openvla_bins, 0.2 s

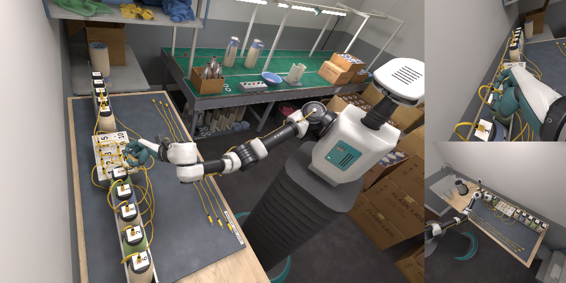R -300 67 741, -82 57 1, -46 -68 56, 0, tips 15 38 105, 20 58 108, 7 45 63, -10 43 56, -22 42 51. Base. Camera 870, 21 -70 -68

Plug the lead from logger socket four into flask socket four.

115 134 124 128 130 130 0 128 128 128 128 128 128 128 128 128 128 128 128 128 128 128 128 128 128
